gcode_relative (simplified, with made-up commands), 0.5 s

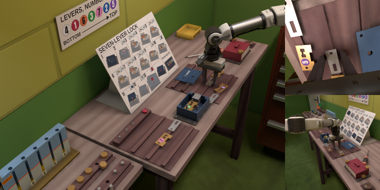R 702 -99 11, -1 1 -100, 99 10 -1, 38. Base. Camera 107 1068 882, 52 -61 -59, -78 -63 -4

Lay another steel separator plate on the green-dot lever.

G91 G1 X0.0 Y0.0 Z-0.3 A0.0 B0.0 C0.0 S0.1
